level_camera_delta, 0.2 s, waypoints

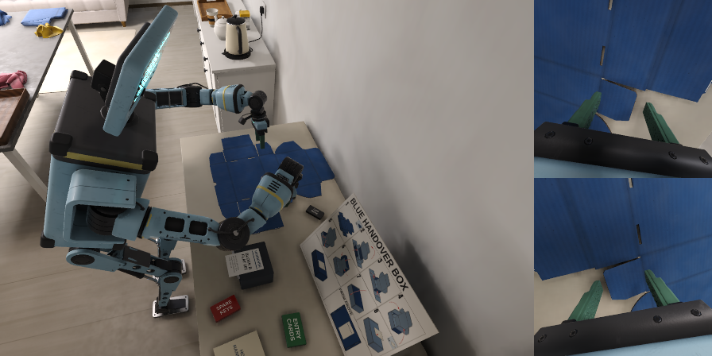R 89 961 751, -6 98 20, -27 -21 94, 70. L -7 960 1074, 6 98 -21, -28 22 93, 70. Base. Camera 997, 2 75 66, 100 -3 0

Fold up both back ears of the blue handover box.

R500511499504500501500 L500511501496500499500 B500500500
